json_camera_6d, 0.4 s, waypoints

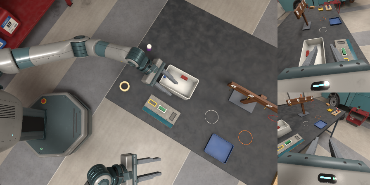R 79 314 743, 83 8 56, 3 98 -19, 46. L 170 -24 896, 71 51 48, -51 85 -15, 57. Camera 978, -1 -19 -98
{"right": {"position": [0.079, 0.314, 0.743], "rotation": [0.561, -0.171, -0.810, 0.029, 0.982, -0.187], "gripper": 0.046}, "left": {"position": [0.170, -0.024, 0.896], "rotation": [0.489, 0.138, -0.861, -0.506, 0.849, -0.151], "gripper": 0.057}}

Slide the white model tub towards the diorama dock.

{"right": {"position": [0.079, 0.314, 0.743], "rotation": [0.561, -0.171, -0.810, 0.029, 0.982, -0.187], "gripper": 0.046}, "left": {"position": [0.173, -0.022, 0.898], "rotation": [0.487, 0.130, -0.864, -0.502, 0.851, -0.154], "gripper": 0.057}}
